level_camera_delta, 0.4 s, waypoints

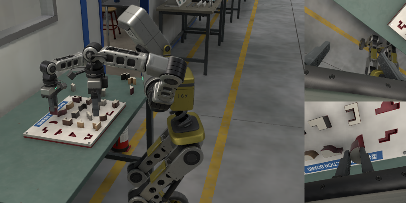R -488 812 1666, 1 100 0, -30 1 -96, 22. L -210 613 1271, 0 100 0, -7 0 100, 110. Base. Camera 907, 0 42 91, 100 1 0

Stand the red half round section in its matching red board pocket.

R494539490500499502478 L500500501 B500500500
